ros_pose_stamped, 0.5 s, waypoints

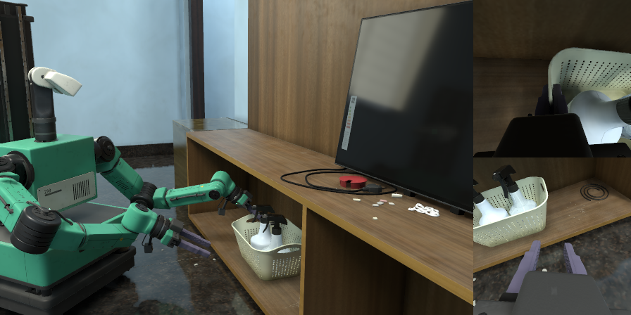R 532 122 183, 71 50 -50, 42 -87 -28, 36. L 573 513 144, 64 33 -69, 66 -70 27, 3. Camera 1111 -939 719, -40 89 -21, 91 41 0
right_pose: {position: {x: 0.5319, y: 0.1222, z: 0.1831}, orientation: {x: -0.857, y: -0.126, z: -0.446, w: 0.226}}
right_gripper: {position: 0.0356}
left_pose: {position: {x: 0.5726, y: 0.5126, z: 0.1437}, orientation: {x: -0.834, y: -0.385, z: -0.394, w: 0.018}}
left_gripper: {position: 0.0027}

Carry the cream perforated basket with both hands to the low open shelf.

right_pose: {position: {x: 0.5319, y: 0.1222, z: 0.1831}, orientation: {x: -0.857, y: -0.122, z: -0.447, w: 0.226}}
left_pose: {position: {x: 0.5724, y: 0.5125, z: 0.1416}, orientation: {x: -0.834, y: -0.386, z: -0.393, w: 0.015}}
left_gripper: {position: 0.0213}
